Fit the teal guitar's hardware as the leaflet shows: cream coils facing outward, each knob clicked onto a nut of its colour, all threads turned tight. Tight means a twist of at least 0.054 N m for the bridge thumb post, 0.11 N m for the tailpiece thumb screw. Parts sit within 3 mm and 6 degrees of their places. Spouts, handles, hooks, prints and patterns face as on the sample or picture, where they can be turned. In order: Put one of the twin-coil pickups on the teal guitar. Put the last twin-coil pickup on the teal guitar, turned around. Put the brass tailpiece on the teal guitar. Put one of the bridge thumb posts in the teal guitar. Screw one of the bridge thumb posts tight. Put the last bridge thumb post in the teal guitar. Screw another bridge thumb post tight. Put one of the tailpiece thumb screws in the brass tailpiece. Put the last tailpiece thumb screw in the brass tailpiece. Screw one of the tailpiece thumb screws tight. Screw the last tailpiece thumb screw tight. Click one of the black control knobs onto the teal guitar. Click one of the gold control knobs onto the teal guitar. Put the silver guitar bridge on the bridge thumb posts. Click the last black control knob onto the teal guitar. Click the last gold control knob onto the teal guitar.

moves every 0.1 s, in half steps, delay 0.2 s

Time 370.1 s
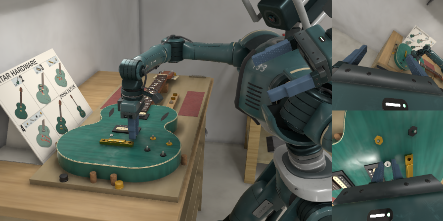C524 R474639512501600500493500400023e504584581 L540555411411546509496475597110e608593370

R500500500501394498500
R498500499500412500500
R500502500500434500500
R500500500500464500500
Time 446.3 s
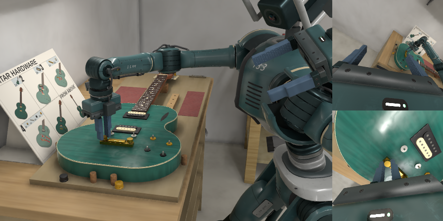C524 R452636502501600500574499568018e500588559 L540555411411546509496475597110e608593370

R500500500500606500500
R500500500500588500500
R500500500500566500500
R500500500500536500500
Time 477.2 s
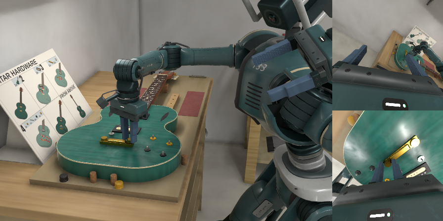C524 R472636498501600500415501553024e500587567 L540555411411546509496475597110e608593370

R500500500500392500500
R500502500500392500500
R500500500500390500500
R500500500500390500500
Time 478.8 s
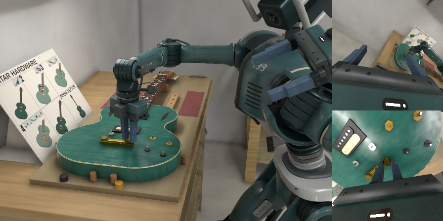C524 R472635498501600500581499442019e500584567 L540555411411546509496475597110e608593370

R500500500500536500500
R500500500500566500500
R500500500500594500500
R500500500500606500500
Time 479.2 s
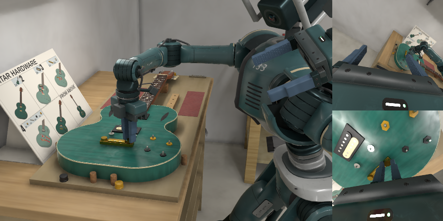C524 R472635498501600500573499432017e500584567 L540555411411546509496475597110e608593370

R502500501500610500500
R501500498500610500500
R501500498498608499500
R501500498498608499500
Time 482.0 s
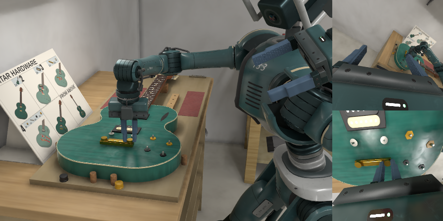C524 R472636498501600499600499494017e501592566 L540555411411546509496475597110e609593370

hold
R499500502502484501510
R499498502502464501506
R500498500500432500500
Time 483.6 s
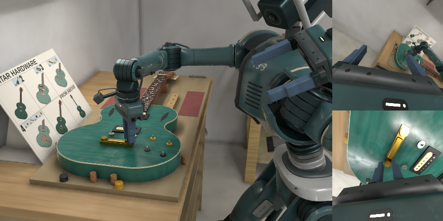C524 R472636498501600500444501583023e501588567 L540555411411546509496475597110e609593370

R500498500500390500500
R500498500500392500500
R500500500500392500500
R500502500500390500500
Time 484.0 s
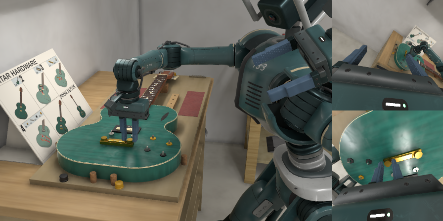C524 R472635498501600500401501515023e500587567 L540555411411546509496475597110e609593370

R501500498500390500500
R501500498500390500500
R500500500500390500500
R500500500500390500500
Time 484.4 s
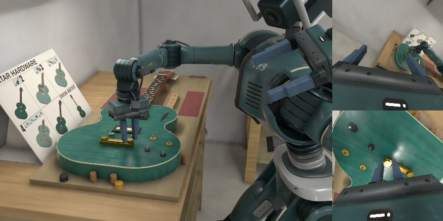C524 R472635498501600500422501437023e500586567 L540555411411546509496475597110e609593370

R500500500500392500500
R500500500500392500500
R500500500500390500500
R498500499500390500500
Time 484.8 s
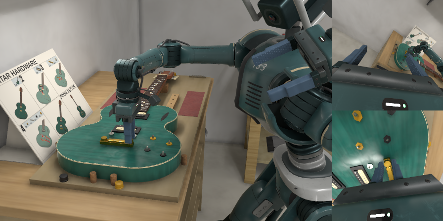C524 R472636498501600500483500401023e500585567 L540555411411546509496475597110e609593370

R497500501500394500500
R500500500500412500500
R500500500500434500486
R500500500500466500500
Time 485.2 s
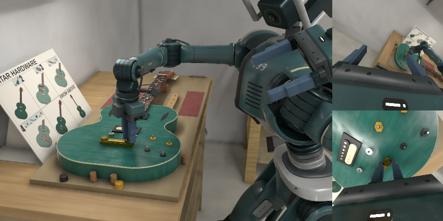C524 R472636498501600500567499426023e500585567 L540555411411546509496475597110e609593370

R500500500500494500500
R500500500500516500500
R500500500500536500500
R500500500500568500500
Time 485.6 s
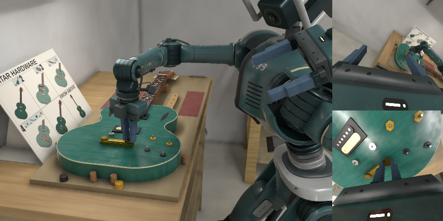C524 R472636498501600499580499440018e500584567 L540555411411546509496475597110e609593370

R500500500500594500500
R500500500500606500500
R500500500500608500500
R501500498500610500500
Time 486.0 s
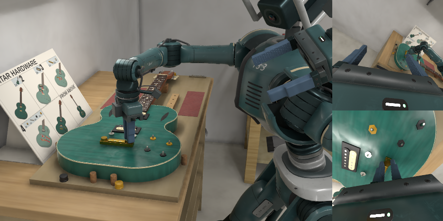C524 R472636498501600500536499407018e500585567 L540555411411546509496475597110e609593370

R501500498500610500500
R501500498500608500500
R501500498500608500500
R502500496500610500500
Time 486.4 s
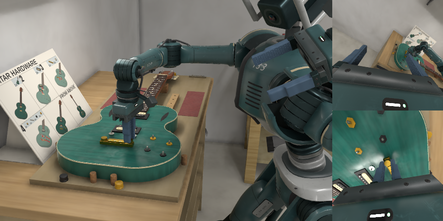C524 R472636498501600500455500410018e500585568 L540555411411546509496475597110e609593370

R502500496498610499500e501514498
R500500496498608499500
R500500496498608499500
R500500496498610499500
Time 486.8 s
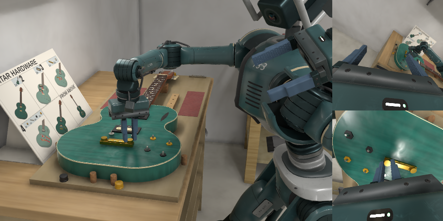C524 R472636498501600500404501472018e501586567 L540555411411546509496475597110e609593370

R500500496500610500500
R497500496499608502500
R497500496499608502500
R497500496499610502500
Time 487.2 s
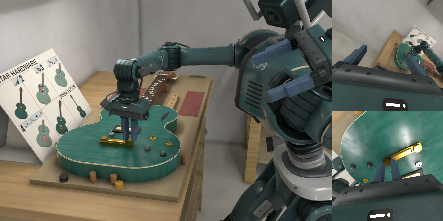C524 R472636498501600501410501543018e501588567 L540555411411546509496475597110e609593371

R497500496499610502500
R497500496499610502500
R496500498499610502500
R496500498499608502500
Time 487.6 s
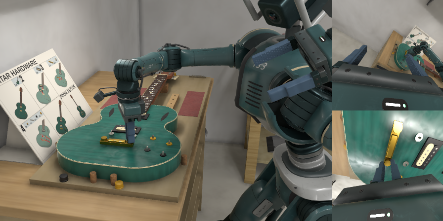C524 R472636498501600500480500598018e501589567 L540555411411546509496475597110e609593371

R496500498499608502500
R496500498499610502500
R496500500500610500500
R497500501500610500500
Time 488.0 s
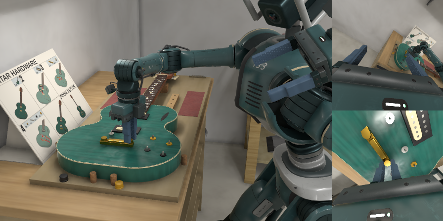C524 R472636498501600500558499581018e501590567 L540555411411546509496475597110e609593371

R497500501500606500500
R497500501500588500500
R497500501500566500500
R499500502500538500500
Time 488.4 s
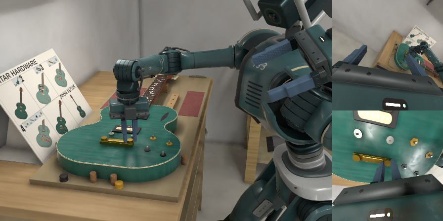C524 R472636498501600500599499515018e501592566 L540555411411546509496475597110e609593371

hold
hold
hold
R499500502500484500510
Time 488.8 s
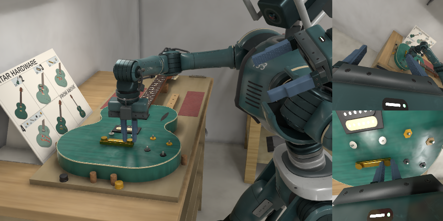C524 R472636498501600500600499492018e501593566 L540555411411546509496475597110e609593371

R499500502500464500506
R500500500500432500500
R501500498502406501500
R501500498499394502500
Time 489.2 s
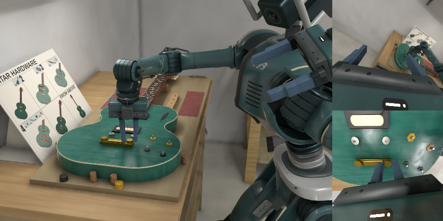C524 R472636498501600500599499511024e501592566 L540555411411546509496475597110e609593371

R501500498500392500500
R500500500500392500500
R500500500500390500500
R500500500500390500500
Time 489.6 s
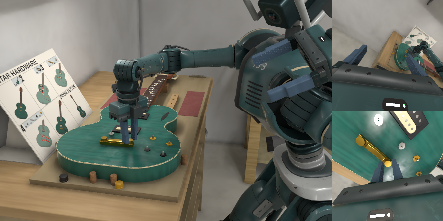C524 R472636498501600500562499579024e501590566 L540555411411546509496475597110e609593371

R500500500500392500500
R500500500500392500500
R500498500500392500500
R500498500500392500500
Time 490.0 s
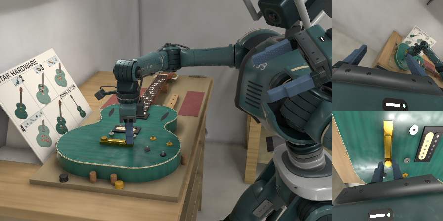C524 R472636498501600500484500599024e501589567 L540555411411546509496475597110e609593371

R500500500500390500500
R500502500500390500500
R500500500500392500500
R500500500500392500500
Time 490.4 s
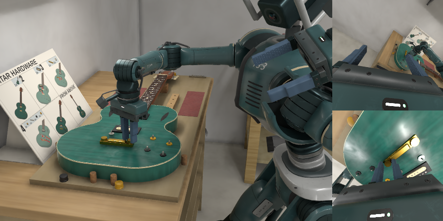C524 R472636498501600500416501555024e501587567 L540555411411546509496475597110e609593371

R500500500500392500500
R500500500500392500500
R498500499500390500500
R500500500500390500500
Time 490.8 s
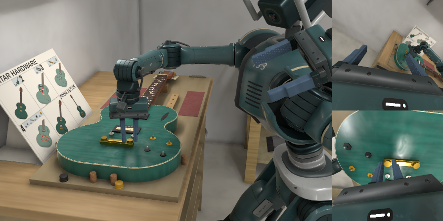C524 R472636498501600500403501477024e500586567 L540555411411546509496475597110e609593371

R500500500500392500500
R500500500500392500500
R500500500500392500500
R500500500500392500500
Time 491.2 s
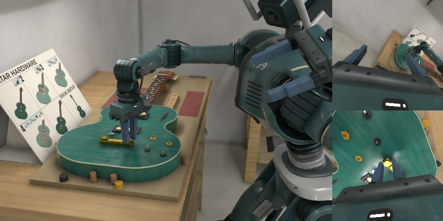C524 R472636498501600500443500418024e500585567 L540555411411546509496475597110e609593371

R500500500500392500500
R500500500500390500500
R500500500500394500500
R500500500500412500500
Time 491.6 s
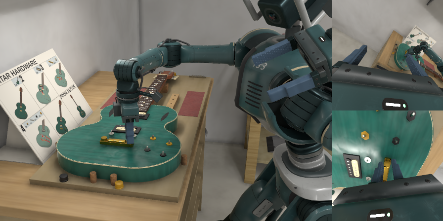C524 R472636498501600500521499402024e500585567 L540555411411546509496475597110e609593371

R500500500502434501500
R500500500502464501500
R500498500
hold
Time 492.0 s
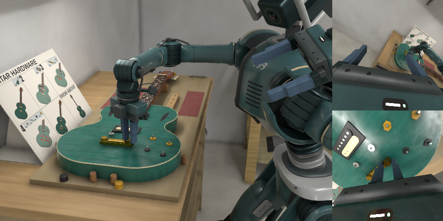C524 R472636498501600500577499436024e500584567 L540555411411546509496475597110e609593371

R500500500498500499476
hold
hold
hold
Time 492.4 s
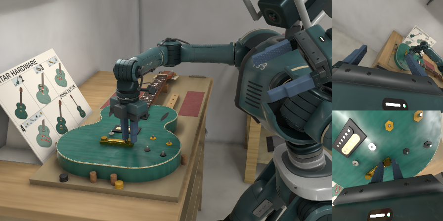C524 R472636498501600500580499440019e500584567 L540555411411546509496475597110e609593371

R500500500500504500500
R500500500500516500500
R500500500500534500500
R500500500500566500500
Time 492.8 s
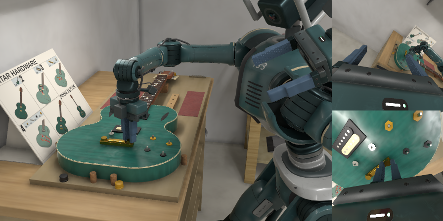C524 R472636498501600499579499439017e500584568 L540555411411546509496475597110e609593371

R500500500500594500500
R500500500500604500500
R500500500500608500500
R501500498500608500500
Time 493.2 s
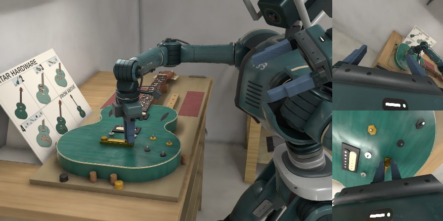C524 R472636498501600500534499406017e500584568 L540555411411546509496475597110e609593371

R501500498500608500500
R501500498500608500500e499508497
R501500498498608499500
R501500498498608499500
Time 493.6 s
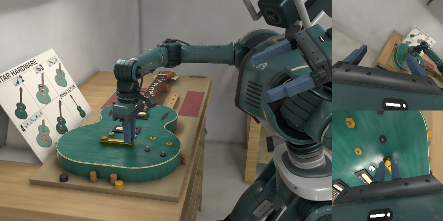C524 R472636498500600500455500411017e500585567 L540555411411546509496475597110e609593371

R501500498498608499500
R499500497500608500500
R500500496500608500500
R500500496500608500500
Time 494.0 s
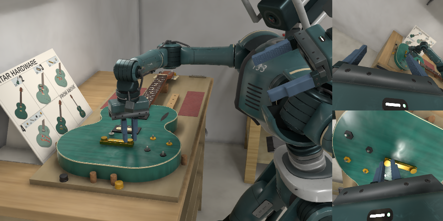C524 R472636498501600500404501472017e500586567 L540555411411546509496475597110e608593370

R499500497497608501500
R499500497497608501500e502514501
R497500496499610502500
R497500496500610500500
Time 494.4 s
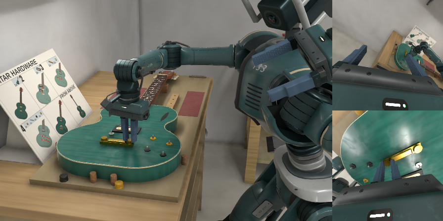C524 R472636498501600500414501551017e500587567 L540555411411546509496475597110e608593370

R497500496499608502500
R497500496499608502500
R496500498499602502500
R498500499500564500500
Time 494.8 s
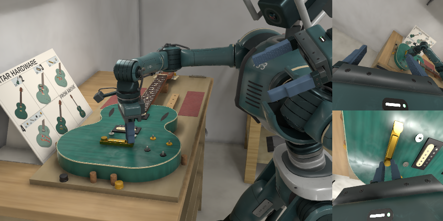C524 R472636498501600500479500598017e501589567 L540555411411546509496475597110e609593371

hold
hold
hold
R501500498500520500500
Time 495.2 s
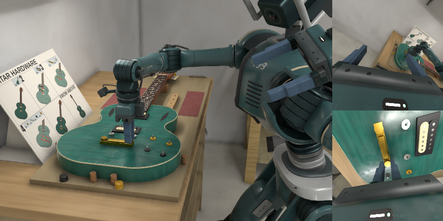C524 R472636498501600500516500599018e501590567 L540555411411546509496475597110e609593371

R501500498500536500500
R501500498498528499500
hold
hold
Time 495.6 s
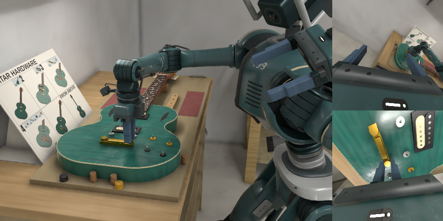C524 R472636498501600500531499595018e501590567 L540555411411546509496475597110e609593371

R501500498500500500510
R501500498500500500506
hold
hold
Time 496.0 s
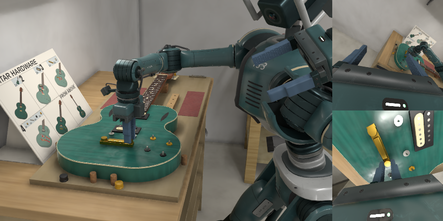C524 R472636498501600500533500594022e501590567 L540555411411546509496475597110e609593371

hold
hold
R499484502 L483502494500498500500
R501464507501500503500 L461506488499496502500
R502452532503500508500 L435512482499494502500
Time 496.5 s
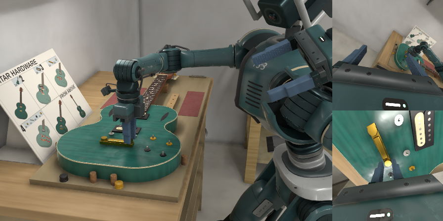C524 R472636498501600500533500594023e501590567 L540555411411546508496475597110e609593371

R504448562504498511500e509452560 L416514476497492501500
R503450586506498516500e519450580 L404516474497490501500
R506456598507496519500e530464590 L397518473496490503460
R507464605507496519500 L393518473496490503460
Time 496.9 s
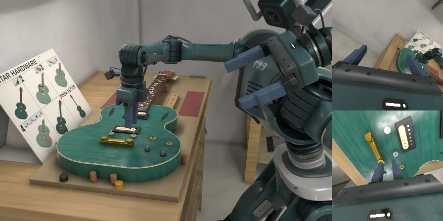C524 R472625507494600502533500595023e502583573 L524558407411545504492476597110e607591369

R507468607507496519500 L392518475496490503460
R504470608508496520500 L391520477496490503460
R506474609508498520500 L393522478497490501460
R507476607508498521500 L395522479497492501460
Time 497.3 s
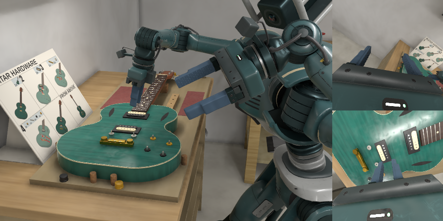C524 R474617530479598506530500595023e510578594 L501562402410544497485478596084e599584366

R507478607508496521500 L394524481497494501460
R506478609508496521500 L392524484496494503466
R506480609506498520500 L393526487497494501500
R508482610506498520500 L393528491497496501500
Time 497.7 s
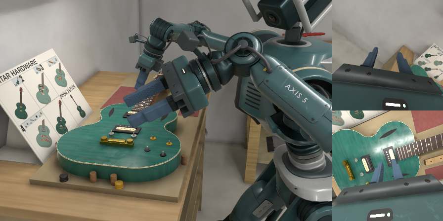C524 R475612554463592511527500596023e525577612 L478568397411544491481480596048e582580363

R508482610508496521500 L393528493497496501500
R508484610508496521500 L394532498496498500500e414508517
R508486610506496520500 L394534503496500498500e416508518
R508486610506498520500 L396536510496504498500e418510523
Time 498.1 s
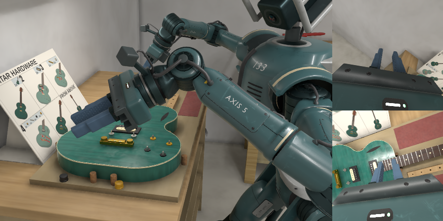C524 R476607578448584514525499597023e548579626 L455574396411544488478482596028e563581363

R507488612505498522500 L398540518496506498500e422512529
R505490611505496522500 L403542527496508498500
R508492610505496522500 L408544536495512496500
R508498608505498522500e588504493 L415550548495516496500
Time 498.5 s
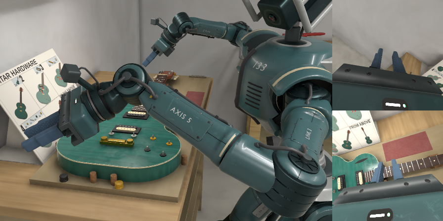C524 R477605603435574515522499597023e573581632 L432582399411545490482485597028e545583369

R508502604506498520500e573508491 L424554561495520496500
R507508583505498518500 L440558575496526494500
R505512560503498512500 L456558583494530493500
R502514534501498507500 L474554587494532493500
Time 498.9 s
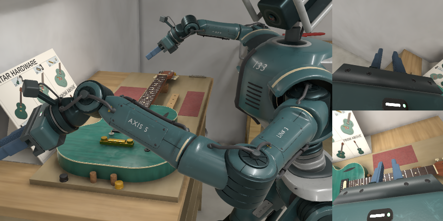C524 R479604626424562516520499598023e593582630 L415594411412548500494489599028e530586378

R499514515 L487552591494532493500
L498550592494532493500
R502504501 L509548593494532493500
L519548591496532494500
